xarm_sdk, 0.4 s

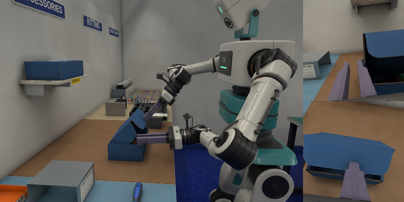R 485 -15 154, 64 0 -77, 0 -100 0, 0. L 495 137 112, 100 4 -7, 4 -100 4, 18. Base. Camera 387 946 449, 7 -97 -21, -100 -8 1
right.set_servo_cartesian([484.6, -14.7, 154.1, 179.9, -40.0, 0.0])
right.set_gripper_position(0)
left.set_servo_cartesian([494.6, 136.6, 112.4, 148.7, -85.3, 33.8])
left.set_gripper_position(119)
base.move(0.0, 0.0, 0.0)

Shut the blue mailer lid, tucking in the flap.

right.set_servo_cartesian([485.5, -14.7, 153.1, 179.8, -40.0, -0.1])
left.set_servo_cartesian([571.8, 154.3, 138.2, 177.2, -61.9, 5.0])
left.set_gripper_position(30)
base.move(0.2, 0.0, 0.0)
